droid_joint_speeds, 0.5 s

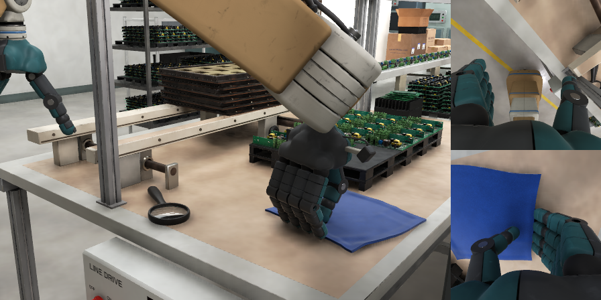R joints 9 53 71 -127 87 44, 419 -616 28, 0 1 -100, -55 83 1, 28, tips 0 -28 179, 43 26 184, 14 26 184, -14 26 184, -43 26 184. L joints 59 -12 53 1 -107 115, 616 -24 165, 0 0 -100, 0 -100 0, 156, tips 0 97 180, 43 -93 183, 14 -93 183, -14 -93 183, -43 -93 183. Torso joints 569. Camera -395 -387 395, 96 -7 -28, -7 -100 0

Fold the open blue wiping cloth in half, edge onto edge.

[0.04, -0.01, -0.07, -0.01, -0.01, -0.04, 0.91, 0.000, 0.012, -0.001, 0.000, -0.015, 0.000, 0.000, -0.015, 0.000, 0.000, -0.015, 0.000, 0.000, -0.015, 0.000, 0.00, 0.00, 0.00, 0.00, 0.00, 0.00, 0.00, 0.000, 0.000, 0.000, 0.000, 0.000, 0.000, 0.000, 0.000, 0.000, 0.000, 0.000, 0.000, 0.000, 0.000, 0.000, 0.000]
